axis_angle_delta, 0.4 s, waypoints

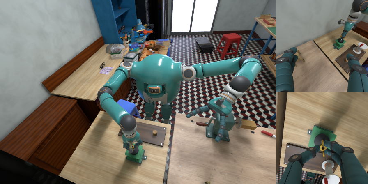R 583 -54 126, 2 -5 -100, 32 -95 5, 7, tips 0 -12 145, 12 11 146, -12 12 146. L 500 278 300, 61 -54 -58, -67 -74 -1, 126, tips 0 75 146, 12 -74 147, -12 -74 147. Base. Camera 849 133 830, -68 -26 -68, -25 96 -12

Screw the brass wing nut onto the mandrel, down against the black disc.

right position: 0.0 0.0 -0.4; rotation: 0.91 0.41 0.04 0.3; gripper: 0.0; thumb: 0.0 1.4 -0.6; index: 0.0 -1.0 -0.4; middle: 0.0 -1.2 -0.5
left position: -0.1 0.1 0.1; thumb: 0.0 0.0 0.0
base: 0.0 0.0 0.0
